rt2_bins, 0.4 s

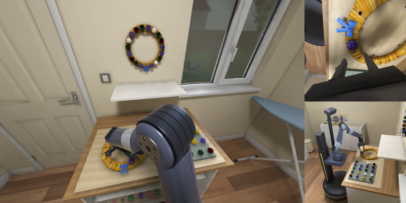R 418 186 111, 19 -28 -94, 84 55 0, 53. Base. Head -10 30. Camera 29 139 691, 85 -15 -50, -17 -98 0

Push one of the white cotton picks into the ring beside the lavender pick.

0 168 64 133 129 129 160 131 128 128 128 128 128
